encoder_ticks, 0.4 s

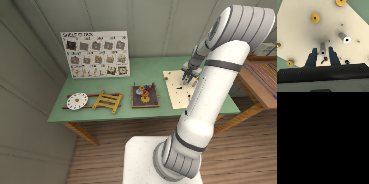R joints 21 30 104 0 46 24, 548 -190 45, 0 0 -100, -71 -71 0, 31. Torso joints 410. Camera -2 150 625, 60 0 -80, 0 -100 0
2290,2388,3235,2050,2568,2317,31,410

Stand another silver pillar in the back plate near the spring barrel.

2290,2390,3235,2050,2566,2311,0,410
